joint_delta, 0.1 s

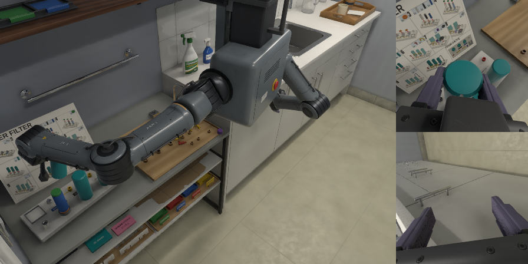R joints -55 -3 29 118 34 -48 -47, 18 -593 66, -4 -71 -70, -2 70 -71, 94. L joints 52 83 -58 81 -52 33 32, 523 511 305, 48 -55 -68, -84 -50 -19, 57. Torso joints 506. Base. Camera -387 925 1118, 41 -64 -65, -84 -54 0

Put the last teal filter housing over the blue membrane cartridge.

R501500500500501500499500 L470526504442530588546492 B500500500
